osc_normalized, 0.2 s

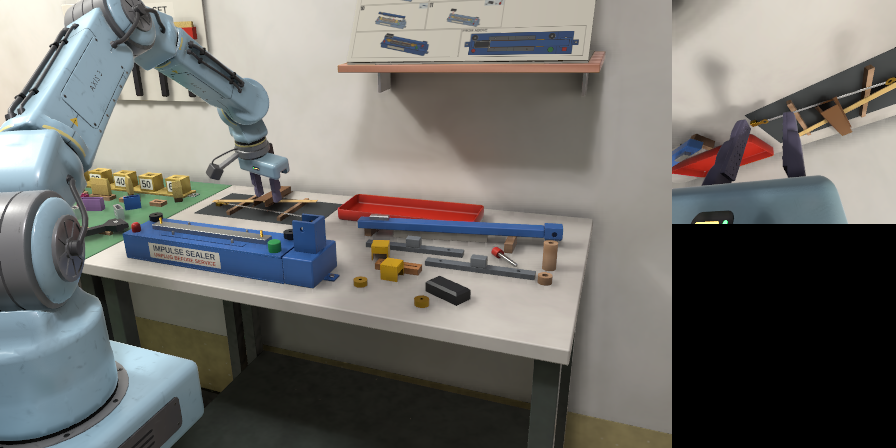R 718 136 89, 22 4 -97, 22 97 9, 40. Base. Camera -286 -529 454, 84 41 -35, 42 -90 -5

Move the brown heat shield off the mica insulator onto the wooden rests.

[0.255, 0.193, -0.025, -0.056, -0.099, 0.276, -0.10, 0.000, 0.000, 0.000]
